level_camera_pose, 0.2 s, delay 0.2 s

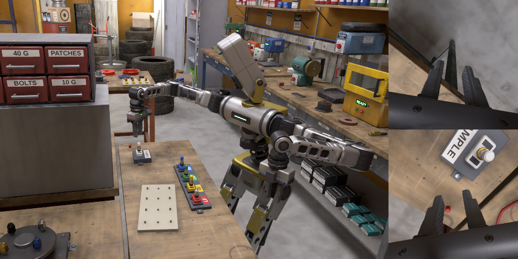R -262 651 1584, 0 100 0, -43 0 -90, 29. L 297 635 1011, 0 100 0, 73 0 -68, 29. Base. Camera 757, 1 36 93, 100 -4 0
R435663646500600500457500410029 L574659503500600500573500432029 B500500500

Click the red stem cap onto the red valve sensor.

R421673661500600500457500410029
